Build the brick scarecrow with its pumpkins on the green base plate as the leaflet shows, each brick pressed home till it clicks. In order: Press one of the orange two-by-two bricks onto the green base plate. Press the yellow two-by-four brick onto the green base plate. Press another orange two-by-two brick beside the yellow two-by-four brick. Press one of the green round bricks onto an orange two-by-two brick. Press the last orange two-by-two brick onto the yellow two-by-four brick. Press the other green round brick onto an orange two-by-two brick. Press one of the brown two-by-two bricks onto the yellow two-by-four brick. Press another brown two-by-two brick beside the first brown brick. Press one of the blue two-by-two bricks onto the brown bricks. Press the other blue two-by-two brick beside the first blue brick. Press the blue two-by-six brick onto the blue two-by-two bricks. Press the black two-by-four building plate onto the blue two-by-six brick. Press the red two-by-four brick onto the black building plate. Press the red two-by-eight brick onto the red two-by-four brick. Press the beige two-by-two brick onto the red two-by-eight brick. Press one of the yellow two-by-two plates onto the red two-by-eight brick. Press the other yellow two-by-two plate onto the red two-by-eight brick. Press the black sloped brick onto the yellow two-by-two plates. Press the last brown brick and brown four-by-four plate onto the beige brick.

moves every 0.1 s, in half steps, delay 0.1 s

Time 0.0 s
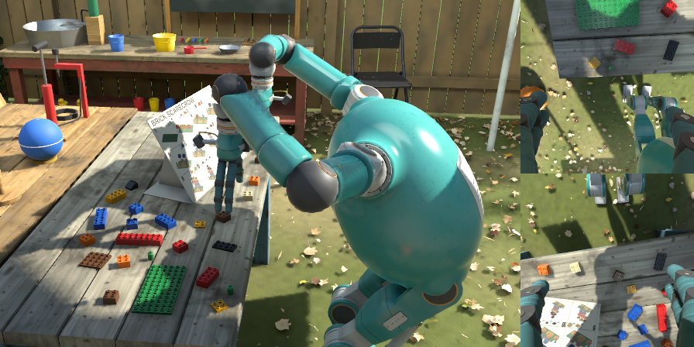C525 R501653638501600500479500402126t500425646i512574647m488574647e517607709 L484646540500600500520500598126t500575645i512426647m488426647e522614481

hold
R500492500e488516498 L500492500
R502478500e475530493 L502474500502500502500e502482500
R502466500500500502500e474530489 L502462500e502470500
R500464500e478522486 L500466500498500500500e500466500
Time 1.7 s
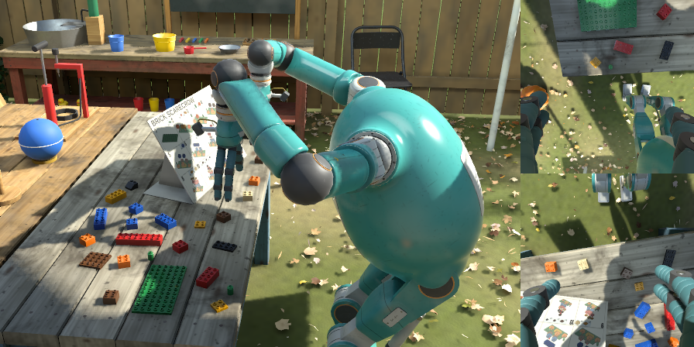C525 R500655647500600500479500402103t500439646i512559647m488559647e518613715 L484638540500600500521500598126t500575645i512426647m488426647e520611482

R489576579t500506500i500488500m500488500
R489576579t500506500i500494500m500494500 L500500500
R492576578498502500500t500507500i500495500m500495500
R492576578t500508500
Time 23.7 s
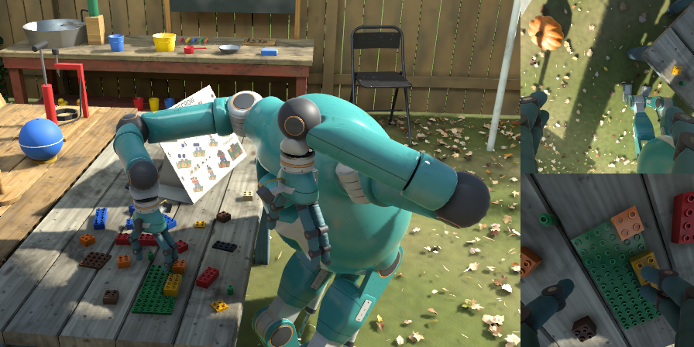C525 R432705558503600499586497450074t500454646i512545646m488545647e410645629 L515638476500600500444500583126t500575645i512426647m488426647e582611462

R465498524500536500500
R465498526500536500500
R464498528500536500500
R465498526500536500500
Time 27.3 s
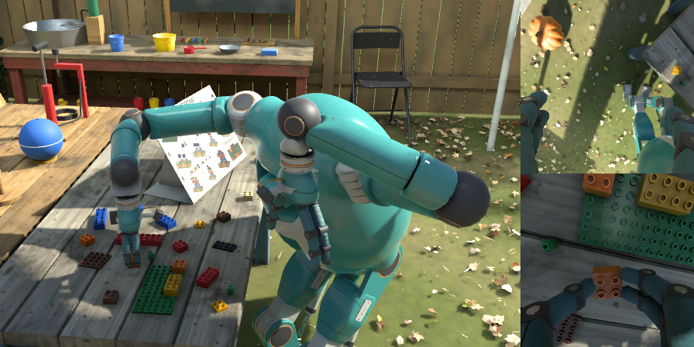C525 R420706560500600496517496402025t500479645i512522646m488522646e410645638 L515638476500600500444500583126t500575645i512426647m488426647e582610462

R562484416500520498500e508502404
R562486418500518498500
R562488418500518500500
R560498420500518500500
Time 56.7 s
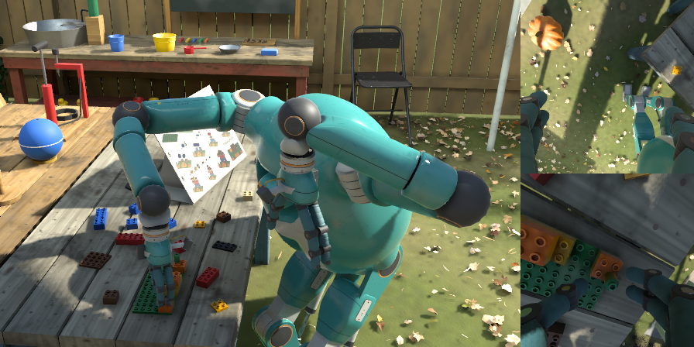C525 R441708527502599489542489410046t500468645i512531646m488531647e417625600 L515638476500600500444500583126t500575645i512426647m488426647e582610462

R452470517504518499500i500508500
R431480522504528499500
R420494524507534497500
R416502525507536497500
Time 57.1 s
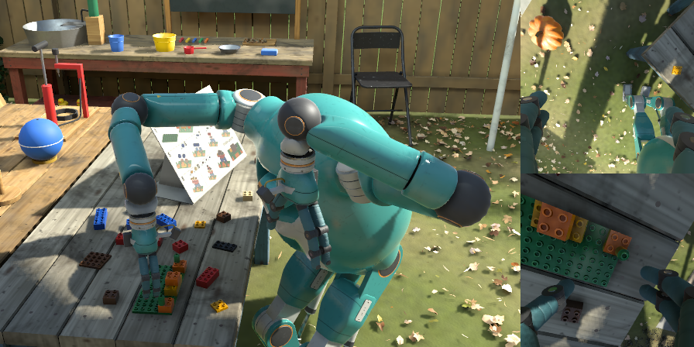C525 R431702531501600491530491405073t500454645i512545646m488544647e415622605 L515638476500600500444500583126t500575645i512426647m488426647e582610462

R420506524506536499500
R429512523506532499500e496502511
R444516518504526499500
R466518510502514500500
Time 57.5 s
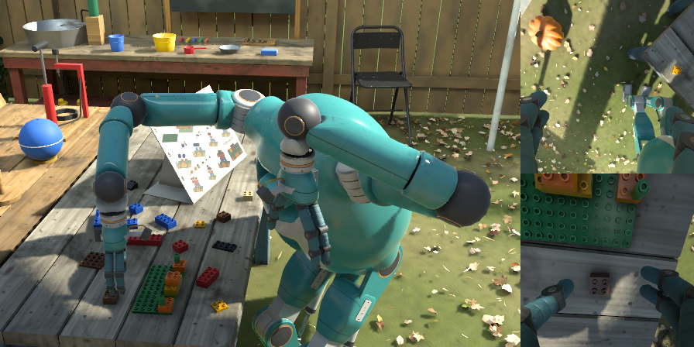C525 R414703536500600495504495400074t500454645i512545647m488545647e413623610 L515638476500600500444500583126t500575645i512426647m488426647e582610462

R483518505
hold
R500502500500502500500
hold
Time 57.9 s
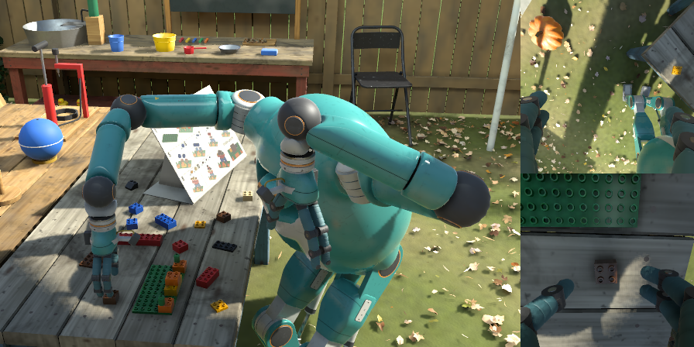C525 R409706537500600496498496400074t500454645i512545647m488545647e413625610 L515638476500600500444500583126t500575645i512426647m488426647e582610462

R500500500500500500500
R500506500t500507500i500493500m500493500
R498516502t500512500i500488500m500488500
R498528502500502500500t500512500i500488500m500488500
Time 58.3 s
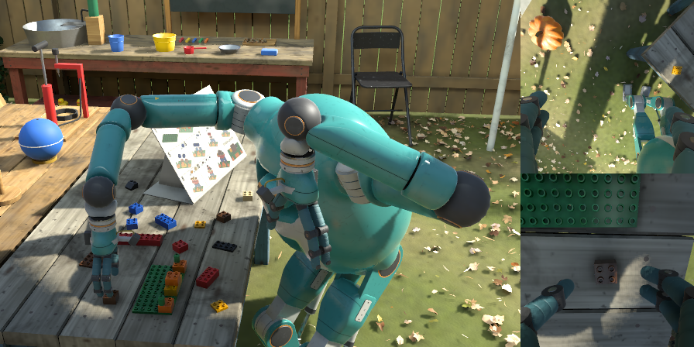C525 R409707537500600496497496400071t500455645i512544647m488543647e413625610 L515638476500600500444500583126t500575645i512426647m488426647e582610462

R498536500t500512500i500488500m500488500
R498536500t500512500i500488500m500488500
R498526502t500512500i500488500m500488500
R498514500t500503500i500499500m500499500
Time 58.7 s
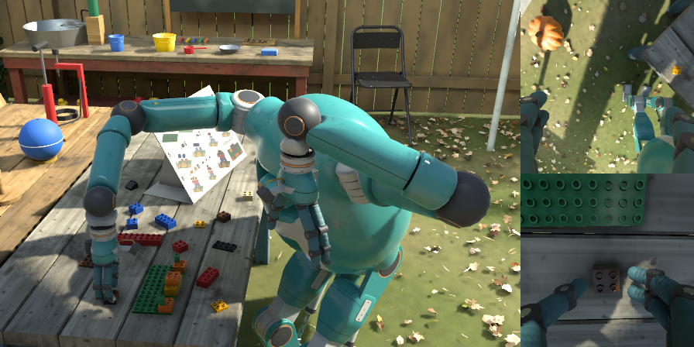C525 R409714538500600496497496400041t500471645i512529647m488528647e413629609 L515638476500600500444500583126t500575645i512426647m488426647e582610462

Rt500509497i500493498m500493498
R500502500t500519493i500485495m500485495
Rt500527488i500478492m500477492
Rm500479493
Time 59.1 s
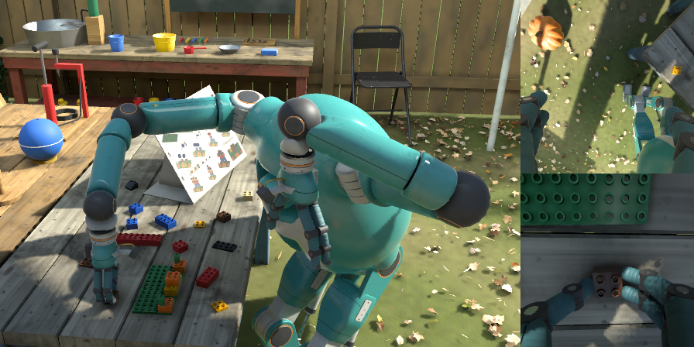C525 R408715538500600496497496400027t500478644i512522646m488522646e413630609 L515638476500600500444500583126t500575645i512426647m488426647e582610462

hold
Ri500480493
R500496500
R502488500
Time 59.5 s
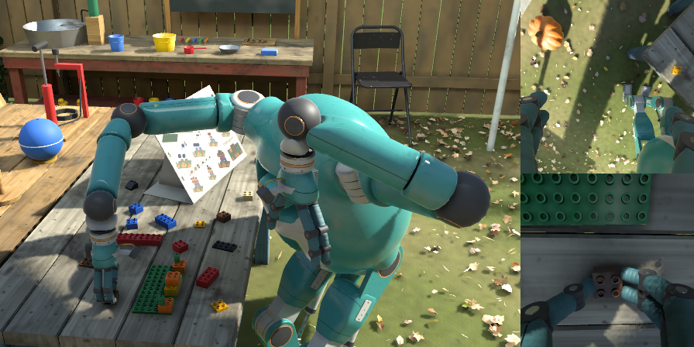C525 R408715538500600496497496400025t500479644i512522646m488522646e413630609 L515638476500600500444500583126t500575645i512426647m488426647e582610462

R508478501
R524468504500502500500
R541466508e500468508
R561472511500502502500
